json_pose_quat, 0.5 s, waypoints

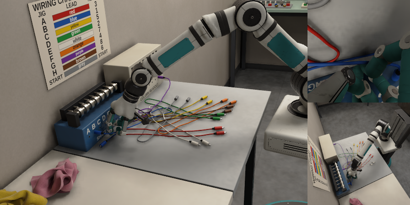R 677 391 26, 42 27 -86, 73 47 50, 16, tips 0 28 100, 26 -8 108, 7 7 147, -7 7 147, -26 -9 108. Camera -70 1227 666, 50 -75 -43, -85 -52 -8
{"arm": {"position": [0.677, 0.391, 0.026], "rotation": [0.124, 0.462, 0.848, 0.228], "gripper": 0.016, "thumb": [0.000, 0.028, 0.100], "index": [0.026, -0.008, 0.108], "middle": [0.007, 0.007, 0.147], "ring": [-0.007, 0.007, 0.147], "little": [-0.026, -0.009, 0.108]}}

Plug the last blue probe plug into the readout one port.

{"arm": {"position": [0.671, 0.385, 0.009], "rotation": [0.134, 0.500, 0.826, 0.222], "gripper": 0.003, "middle": [0.005, 0.006, 0.146], "ring": [-0.005, 0.007, 0.146], "little": [-0.026, -0.009, 0.109]}}
